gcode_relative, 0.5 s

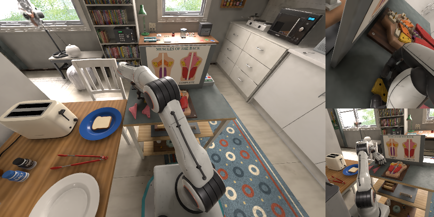R 659 218 782, 0 11 -99, -4 -99 -11, 28, tips 23 32 155, 23 101 156, 9 62 105, -14 57 94, -31 56 85. Base. Camera 20 151 1392, 66 -6 -75, -9 -100 0

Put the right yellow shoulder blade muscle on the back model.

G91 G1 X0.2 Y0.5 Z-1.9 A0.0 B0.0 C0.0 S17.7
M100 (thumb) 0.6 3.4 -1.1
M100 (index) 0.7 -6.7 -1.0
M100 (middle) 0.0 0.0 -1.6
M100 (ring) 0.0 0.0 -1.5
M100 (little) 0.4 0.0 -1.1
